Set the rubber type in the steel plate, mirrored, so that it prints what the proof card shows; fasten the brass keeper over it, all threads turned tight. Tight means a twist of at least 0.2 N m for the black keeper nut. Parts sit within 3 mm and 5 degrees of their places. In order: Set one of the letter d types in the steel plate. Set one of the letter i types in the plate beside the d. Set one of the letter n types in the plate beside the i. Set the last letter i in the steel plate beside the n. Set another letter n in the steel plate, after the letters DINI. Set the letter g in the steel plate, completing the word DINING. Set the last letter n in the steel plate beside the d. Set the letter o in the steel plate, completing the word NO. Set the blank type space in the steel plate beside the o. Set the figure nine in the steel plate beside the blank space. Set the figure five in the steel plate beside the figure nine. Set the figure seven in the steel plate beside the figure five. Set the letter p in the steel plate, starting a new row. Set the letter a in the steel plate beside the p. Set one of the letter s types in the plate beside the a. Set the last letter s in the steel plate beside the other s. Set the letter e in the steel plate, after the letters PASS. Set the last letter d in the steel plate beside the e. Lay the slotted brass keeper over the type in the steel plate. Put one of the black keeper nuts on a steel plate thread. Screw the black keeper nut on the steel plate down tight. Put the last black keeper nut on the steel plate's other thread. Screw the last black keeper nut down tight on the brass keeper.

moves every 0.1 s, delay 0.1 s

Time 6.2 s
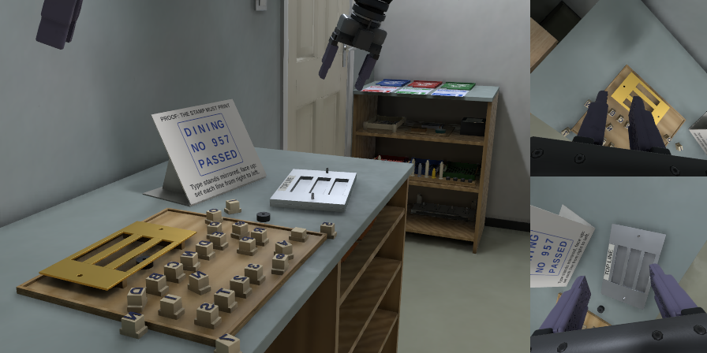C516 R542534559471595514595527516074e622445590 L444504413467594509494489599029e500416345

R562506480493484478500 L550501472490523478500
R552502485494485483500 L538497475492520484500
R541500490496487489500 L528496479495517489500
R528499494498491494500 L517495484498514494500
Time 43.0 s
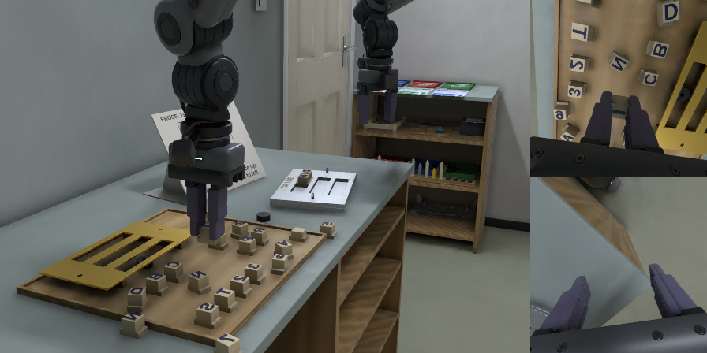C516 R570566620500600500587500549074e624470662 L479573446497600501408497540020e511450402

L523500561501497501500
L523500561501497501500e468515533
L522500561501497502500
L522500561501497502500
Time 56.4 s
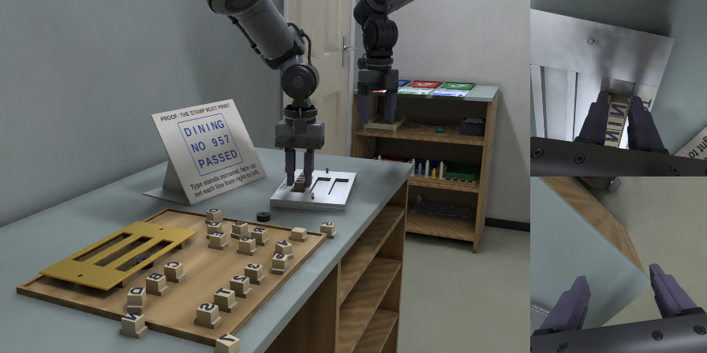C516 R570566620500600500587500549074e624469662 L516585542500600500403500524029e486483482

L499495500500499500500
L499486499
L493481489500493500500
L482483473500483500500e490487468
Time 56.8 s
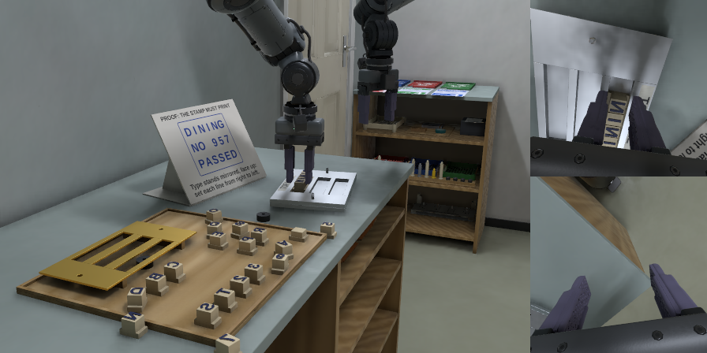C516 R570566620500600500587500549074e624469662 L516582542500600500403500524029e485482482

L473488458500474500500
L469495451500467500500
L469500450500463500500
L470501452500462500500
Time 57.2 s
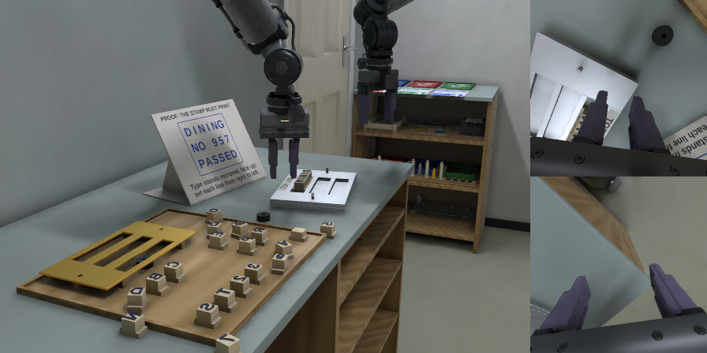C516 R570566619500600500587500549074e624470662 L506576526500600500401500487029e482477462

L471500454500461500500e509487452
L471500454500461499500
L469500454500462500500
L469500451500463500500
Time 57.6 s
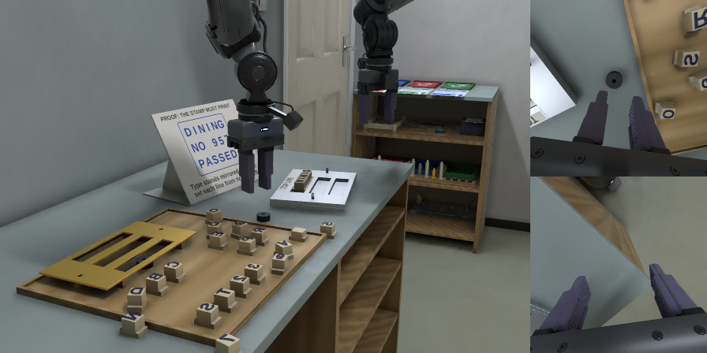C516 R570566620500600500587500549074e624469662 L493577505500600500425500434029e486472440

L472502454500469500500
L475506462500476500500
L483510475500484500500
L492513487500492500500
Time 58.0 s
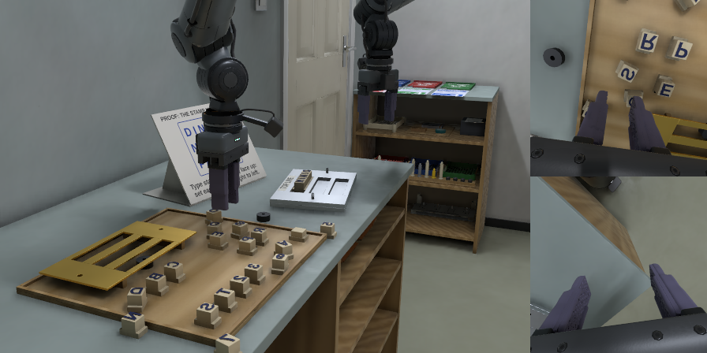C516 R570566619500600500587500549074e624469662 L480578486500600500464500407029e493468425

L497511496500497500500
L500506500
hold
hold
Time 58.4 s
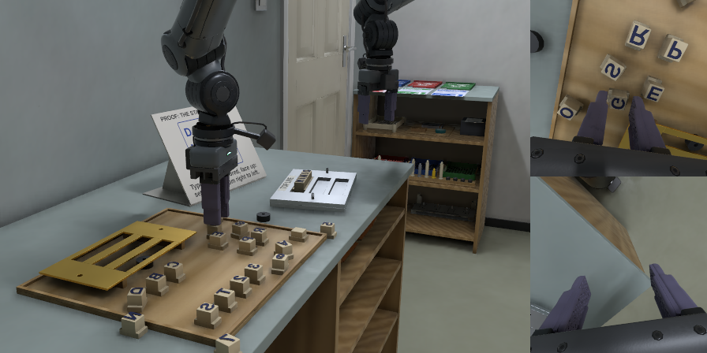C516 R570566620500600500587500549074e624470662 L478582482500600500472500404029e494469424

hold
L500506499500501501500e498500503
L500511499500503501500
L501511499
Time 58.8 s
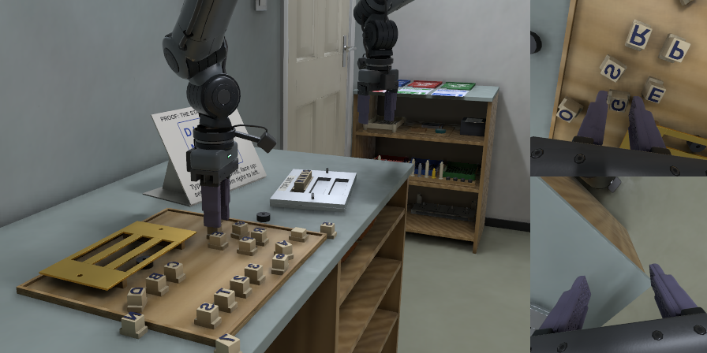C516 R570566620500600500587500549074e624470662 L478584482500600500470500404029e494469425

L501509499
hold
hold
L499500500500500500484
